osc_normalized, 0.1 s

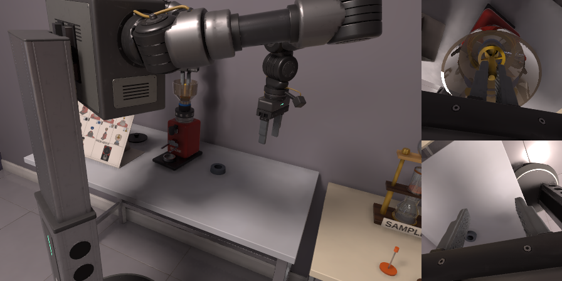R 401 -330 347, 0 0 -100, -98 -17 0, 67. L 502 239 352, 0 0 -100, 64 -77 0, 12. Base. Camera -289 -832 703, 61 67 -42, 76 -65 6

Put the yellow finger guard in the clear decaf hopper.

[0.000, 0.000, 0.000, 0.000, 0.000, 0.000, -0.22, 0.001, 0.002, -0.005, 0.000, 0.000, 0.000, 1.00, 0.000, 0.000, 0.000]
